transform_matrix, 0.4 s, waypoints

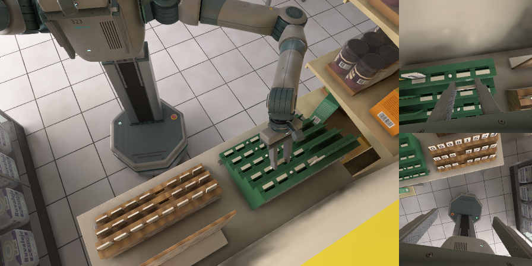R 358 54 643, 0 0 -100, 0 -100 0, 128. L 621 566 309, 41 15 -90, 35 -94 1, 43. Base. Camera 867 236 1150, -42 7 -90, 14 99 1
right matrix: 1.000 0.000 -0.002 0.358 0.000 -1.000 -0.001 0.054 -0.002 0.001 -1.000 0.643; gripper: 0.128
left matrix: 0.843 0.351 0.408 0.621 0.318 -0.936 0.148 0.566 0.434 0.005 -0.901 0.309; gripper: 0.043
base: 0.000 0.000 0.000

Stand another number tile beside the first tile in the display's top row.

right matrix: 1.000 0.000 -0.001 0.359 0.000 -1.000 0.000 0.053 -0.001 0.000 -1.000 0.643
left matrix: 0.844 0.348 0.408 0.634 0.312 -0.938 0.153 0.662 0.436 -0.001 -0.900 0.315; gripper: 0.033
base: 0.000 -0.001 0.001
